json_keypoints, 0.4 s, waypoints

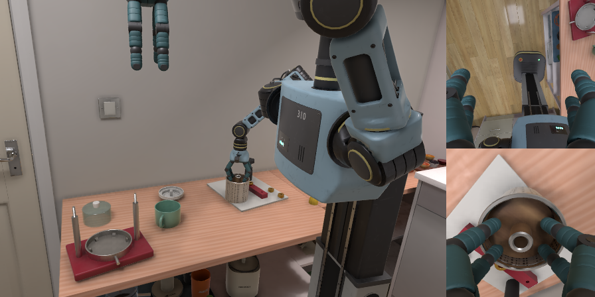R 62 -580 914, 0 1 -100, 91 -42 0, 44, tips 19 -30 131, 19 31 131, -19 30 131, -19 -30 131. L 456 122 1456, 0 0 -100, 0 -100 0, 112, tips 19 66 131, 19 -66 131, -19 -66 131, -19 66 131. Base. Camera 472 667 1490, -25 -91 -32, -97 24 5
{"right": {"points": [62.1, -580.5, 1033.6, 32.8, -566.1, 913.8, 91.0, -593.2, 913.5], "thumb": [18.6, -29.9, 131.3], "index": [18.6, 30.5, 131.2], "middle": [-18.6, 29.8, 131.1], "ring": [-18.6, -30.4, 131.0]}, "left": {"points": [456.7, 121.9, 1576.2, 456.5, 56.3, 1456.1, 456.4, 188.0, 1456.3], "thumb": [18.6, 66.1, 131.0], "index": [18.6, -66.1, 131.0], "middle": [-18.6, -66.1, 131.0], "ring": [-18.6, 66.1, 131.0]}, "base": [0.0, 0.0, 0.000]}

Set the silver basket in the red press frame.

{"right": {"points": [62.4, -581.0, 1059.6, 33.0, -566.6, 939.7, 91.4, -593.7, 939.4], "thumb": [18.6, -29.8, 131.3], "index": [18.6, 30.8, 131.0], "middle": [-18.6, 29.9, 131.0], "ring": [-18.6, -30.8, 130.9]}, "left": {"points": [456.5, 122.2, 1576.4, 456.5, 56.4, 1456.3, 456.4, 188.1, 1456.4]}, "base": [0.1, -0.1, 0.001]}
